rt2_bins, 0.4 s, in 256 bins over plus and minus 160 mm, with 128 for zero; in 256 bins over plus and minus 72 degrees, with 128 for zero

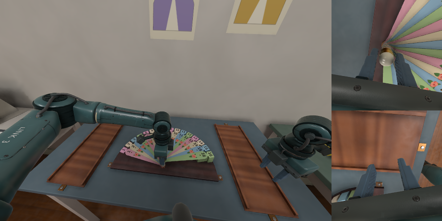R 369 -344 124, 0 0 -100, -96 -29 0, 40. L 409 57 75, -1 0 -100, 100 0 -1, 32. Base. Camera 117 10 534, 82 10 -56, 11 -99 0

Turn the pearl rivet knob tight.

0 128 128 128 128 128 128 162 128 128 128 128 128 78 251 128 128 128
